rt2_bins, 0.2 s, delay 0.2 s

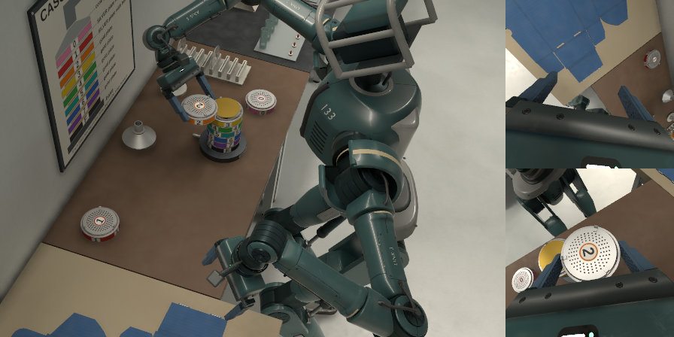R 429 -130 962, -57 41 -71, 58 81 0, 97. L 335 447 1014, 36 -8 -93, 45 -86 25, 110. Base. Camera 344 1127 2141, -4 -67 -74, -100 -3 9

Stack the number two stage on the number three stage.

0 127 126 128 128 128 128 51 128 128 128 128 128 128 0 128 128 128
